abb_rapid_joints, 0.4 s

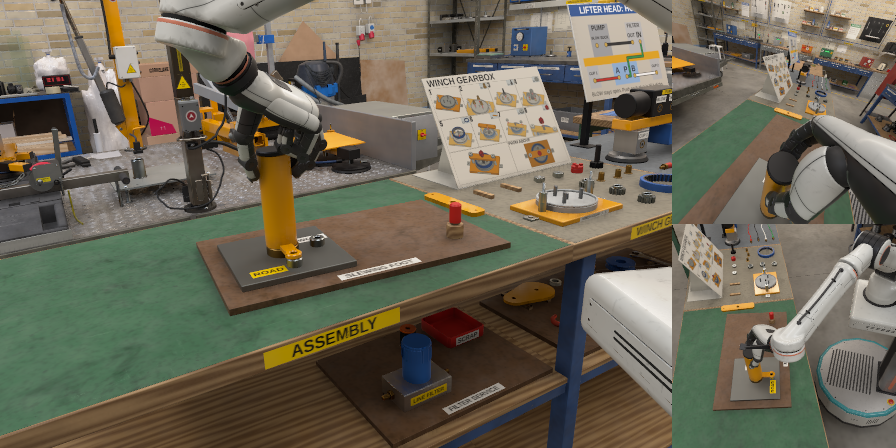R joints -65 47 61 -75 104 114, 514 552 181, 36 15 -92, 41 -91 2, 52, tips 22 27 177, 34 100 178, 9 101 178, -15 61 80, -31 59 72. Torso joints 557. Camera -361 513 386, 94 -6 -34, -8 -100 -5
MoveAbsJ [-65.2,47.0,60.7,-74.8,104.5,113.9], vmax, fine, tool0;
g_MoveTo 51.7;
Set_thumb [22.1,27.5,176.9];
Set_index [33.6,100.2,178.0];
Set_middle [9.0,100.7,178.2];
Set_ring [-14.7,61.2,79.7];
Set_little [-31.1,59.3,72.3];
Set_torso [557.5];

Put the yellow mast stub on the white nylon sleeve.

g_MoveTo 66.9;
Set_thumb [21.1,19.5,176.0];
Set_index [33.1,110.6,178.0];
Set_middle [9.0,110.1,178.2];
Set_ring [-14.7,61.2,84.7];
Set_little [-31.1,58.3,74.3];
